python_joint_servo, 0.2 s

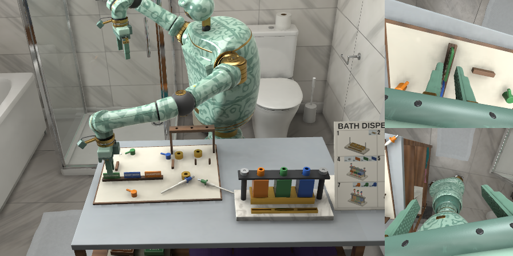R joints 139 30 -98 97 -96 120 -153, 443 -119 322, 0 0 -100, 0 -100 0, 110. L joints 97 31 -92 44 -122 104 -42, 653 343 59, -1 0 -100, -38 -93 1, 21. Torso joints 266. Base. Camera 848 1663 1032, -32 -79 -53, -92 39 -3
right.servo_j([2.432, 0.521, -1.716, 1.701, -1.678, 2.091, -2.679])
right.gripper.move(0.110)
left.servo_j([1.702, 0.547, -1.600, 0.770, -2.126, 1.815, -0.733])
left.gripper.move(0.021)
torso.move(0.266)
base.move(0.000, 0.000, 0.000)

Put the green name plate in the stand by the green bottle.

left.servo_j([1.673, 0.549, -1.592, 0.775, -2.124, 1.784, -0.715])
